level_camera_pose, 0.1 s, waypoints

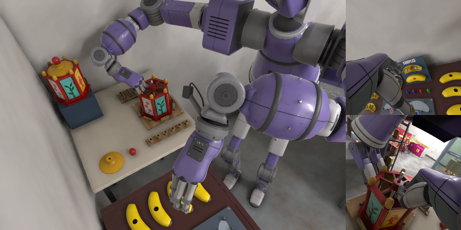R -187 706 769, 24 97 9, 84 -16 -52, 0, tips 35 65 102, 21 42 63, 5 40 62, -9 38 57. L -5 516 259, 0 100 0, 58 0 82, 96, tips 15 12 123, 21 -106 124, 4 -106 125, -13 -107 122. Base. Camera 1632, -6 75 66, 100 8 0
R453676442524597509584484448000t500500500i500500500m500500500r500500500 L499629315500600500558500582096t500500500i500500500m500500500r500500500 B500500500

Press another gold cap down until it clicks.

R453678443524596511584485448000t500501500m500499504r500500502 L498629315500600500558500582096 B499500500
